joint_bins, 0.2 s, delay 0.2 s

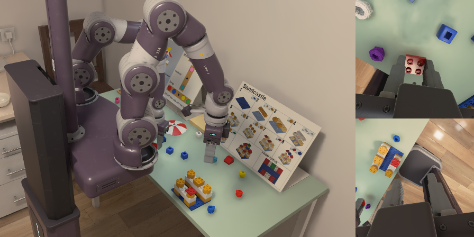R joints 24 1 7 141 -1 31 23, 268 -283 321, -1 0 -100, -72 -69 1, 42. L joints -15 30 59 87 -1 3 44, 345 111 62, 1 0 -100, 46 -89 1, 31. Torso joints 805. Base. Camera -396 -916 1057, 53 64 -56, 80 -60 7

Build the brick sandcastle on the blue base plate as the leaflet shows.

128 128 128 128 128 128 128 113 128 128 128 128 128 128 128 0 128 128 128 128
